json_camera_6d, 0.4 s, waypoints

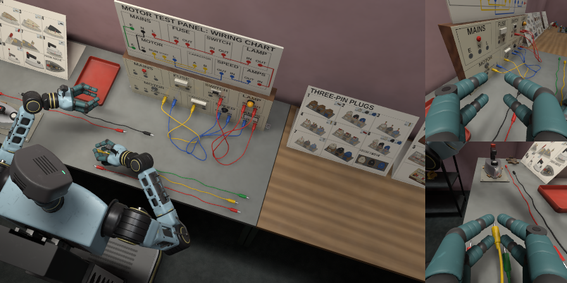R -445 35 1717, -83 -20 52, 40 -87 30, 3, tips 18 -10 131, 19 9 132, -19 14 133, -19 -10 131. L -452 -169 1659, 91 -12 39, 28 89 -36, 23, tips 19 19 131, 19 -20 131, -19 -19 131, -19 19 131. Base. Camera 1682, 2 -39 -92
{"right": {"position": [-0.445, 0.035, 1.717], "rotation": [-0.389, -0.460, -0.799, 0.398, -0.865, 0.305], "gripper": 0.003, "thumb": [0.018, -0.010, 0.131], "index": [0.019, 0.009, 0.132], "middle": [-0.019, 0.014, 0.133], "ring": [-0.019, -0.010, 0.131]}, "left": {"position": [-0.452, -0.169, 1.659], "rotation": [0.304, -0.440, -0.845, 0.275, 0.890, -0.364], "gripper": 0.023, "thumb": [0.019, 0.019, 0.131], "index": [0.019, -0.020, 0.131], "middle": [-0.019, -0.019, 0.131], "ring": [-0.019, 0.019, 0.131]}, "base": [0.000, 0.000, 0.000]}

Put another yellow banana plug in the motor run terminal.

{"right": {"position": [-0.435, -0.052, 1.680], "rotation": [-0.439, -0.446, -0.780, 0.724, -0.690, -0.014], "gripper": 0.003, "thumb": [0.018, -0.010, 0.131], "index": [0.019, 0.009, 0.131], "middle": [-0.019, 0.000, 0.127], "ring": [-0.019, 0.001, 0.126]}, "left": {"position": [-0.452, -0.169, 1.659], "rotation": [0.305, -0.440, -0.844, 0.275, 0.890, -0.364], "gripper": 0.023, "thumb": [0.019, 0.019, 0.131], "index": [0.019, -0.019, 0.131], "middle": [-0.019, -0.020, 0.131], "ring": [-0.019, 0.019, 0.131]}, "base": [0.000, 0.000, 0.000]}
